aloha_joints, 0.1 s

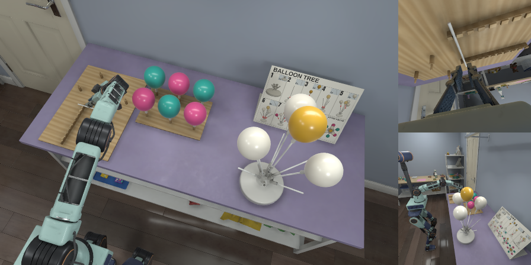R joints -1 70 19 53 29 55 80, 683 303 85, 0 67 -74, -100 0 0, 17. Torso joints 378. Base. Camera 62 -378 1225, 48 10 -87, 29 -96 5
[-0.025, 1.229, 0.339, 0.928, 0.513, 0.963, 1.404, 0.12, 0.378, 0.000, 0.000, 0.000]

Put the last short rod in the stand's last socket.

[-0.026, 1.235, 0.339, 0.925, 0.513, 0.960, 1.401, 0.12, 0.378, 0.000, 0.000, 0.000]
